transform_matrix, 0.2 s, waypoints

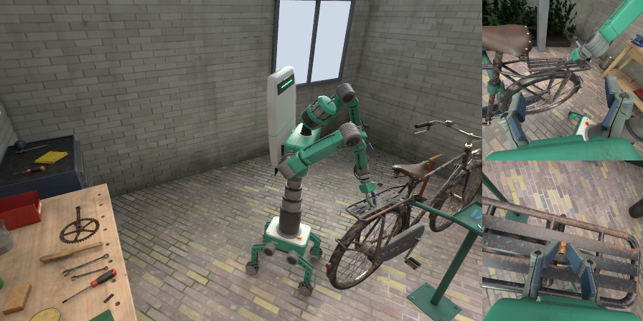R 510 -100 16, 48 -32 -82, -55 -83 0, 15. L 397 260 210, 41 -83 -38, -72 -55 42, 116. Base. Camera 351 -1584 1033, -38 79 -49, 90 43 0
right matrix: 0.682 -0.553 0.478 0.510 -0.451 -0.833 -0.321 -0.100 0.576 0.003 -0.818 0.016; gripper: 0.015
left matrix: 0.560 -0.722 0.406 0.397 -0.101 -0.546 -0.832 0.260 0.823 0.424 -0.378 0.210; gripper: 0.116
base: 0.000 0.000 0.000

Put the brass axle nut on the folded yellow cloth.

right matrix: 0.687 -0.546 0.480 0.511 -0.444 -0.838 -0.317 -0.105 0.576 0.005 -0.818 0.043; gripper: 0.008
left matrix: 0.559 -0.723 0.406 0.397 -0.102 -0.546 -0.831 0.260 0.823 0.423 -0.379 0.210
